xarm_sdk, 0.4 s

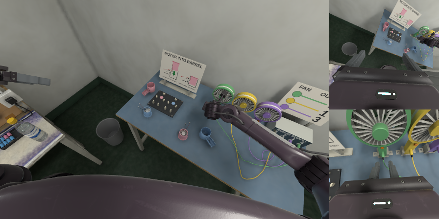R 601 -208 108, 60 -31 -74, -42 -91 4, 26. L 380 469 435, 56 -39 -73, -22 -92 32, 110. Base. Camera 125 12 740, 56 9 -82, 15 -99 0
right.set_servo_cartesian([601.4, -207.5, 108.0, 177.3, -42.1, -23.3])
right.set_gripper_position(197)
left.set_servo_cartesian([379.5, 469.4, 435.2, 156.4, -37.0, 1.3])
left.set_gripper_position(850)
base.move(0.0, 0.0, 0.0)

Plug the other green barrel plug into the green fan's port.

right.set_servo_cartesian([546.3, -179.8, 161.3, 177.2, -36.6, -23.5])
right.set_gripper_position(370)
left.set_servo_cartesian([379.9, 469.6, 435.1, 156.4, -37.0, 1.4])
base.move(0.2, -0.1, 0.0)
